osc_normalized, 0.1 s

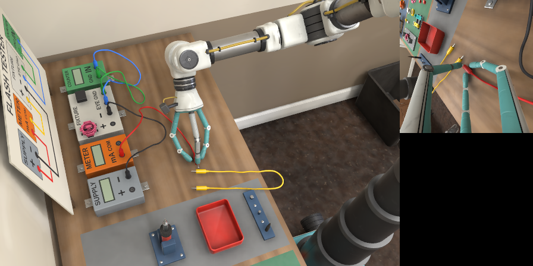R 375 -318 15, 3 64 -77, -3 -77 -64, 23, tips 0 -19 199, 16 7 199, -16 7 199. Base. Camera 577 194 981, -21 -51 -84, -95 31 5

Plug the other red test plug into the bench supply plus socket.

[0.001, 0.003, -0.004, 0.000, 0.000, 0.000, 0.71, 0.000, 0.000, 0.000, 0.000, 0.000, 0.000, 0.000, 0.000, 0.000, 0.000, 0.000, 0.000]
